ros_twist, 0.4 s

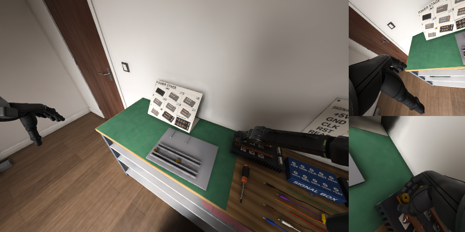R 516 -449 82, -2 -1 -100, 97 -23 -1, 24, tips 12 21 104, 20 57 105, 6 58 105, -8 34 55, -18 33 48. L 425 331 404, 0 0 -100, -100 0 0, 81, tips 13 10 103, 18 -89 104, 3 -90 105, -11 -90 102, -24 -88 86. Base. Camera 136 -11 664, 75 -10 -65, -13 -99 0

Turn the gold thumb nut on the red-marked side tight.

right_twist: {linear: {x: 0.001, y: -0.001, z: 0.002}, angular: {x: 0.00, y: 0.00, z: 0.31}}
right_gripper: {position: 0.025}
right_thumb: {thumb_x: 0.000, thumb_y: 0.000, thumb_z: 0.000}
right_index: {index_x: 0.000, index_y: 0.000, index_z: 0.000}
right_middle: {middle_x: 0.000, middle_y: 0.000, middle_z: 0.000}
right_ring: {ring_x: 0.000, ring_y: 0.000, ring_z: 0.000}
right_little: {little_x: 0.000, little_y: 0.000, little_z: 0.003}
left_twist: {linear: {x: 0.001, y: 0.000, z: 0.000}, angular: {x: 0.00, y: 0.00, z: 0.00}}
left_gripper: {position: 0.081}
left_thumb: {thumb_x: 0.000, thumb_y: 0.000, thumb_z: 0.000}
left_index: {index_x: 0.000, index_y: 0.000, index_z: 0.000}
left_middle: {middle_x: 0.000, middle_y: 0.000, middle_z: 0.000}
left_ring: {ring_x: 0.000, ring_y: 0.000, ring_z: 0.000}
left_little: {little_x: 0.000, little_y: 0.000, little_z: 0.000}
cmd_vel: {linear: {x: 0.000, y: 0.000}, angular: {z: 0.000}}
